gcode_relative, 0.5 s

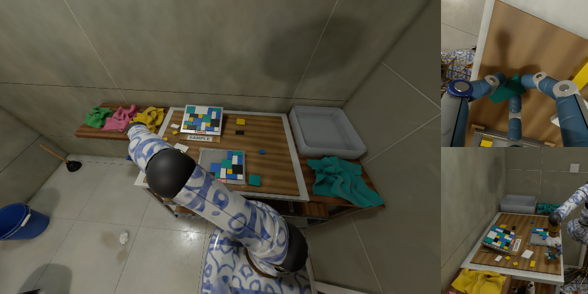R 338 491 65, -2 0 -100, 99 -15 -2, 25, tips 0 -21 147, 16 9 146, -19 12 147. Base. Head 6 53. Camera 14 159 703, 60 6 -80, 11 -99 0

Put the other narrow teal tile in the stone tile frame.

G91 G1 X16.1 Y-85.4 Z7.1 A2.5 B6.0 C17.2 S9.6
M100 (thumb) 0.0 1.4 -0.1
M100 (index) -1.0 -0.6 0.2
M100 (middle) 1.3 -2.2 -1.4
